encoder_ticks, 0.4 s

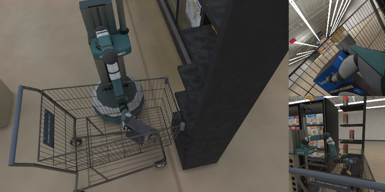R joints -6 71 96 -76 86, 736 104 811, 73 68 -6, 68 -73 4, 79, tips 14 6 125, 20 105 122, 3 94 126. Torso joints 587. Camera 1494 83 2229, -57 8 -82, 20 98 -5
1982,2860,3138,1186,3027,79,14,6,125,20,105,122,3,94,126,587

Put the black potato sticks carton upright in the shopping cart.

1983,2885,3117,1181,3028,64,18,35,122,19,101,123,5,80,125,587
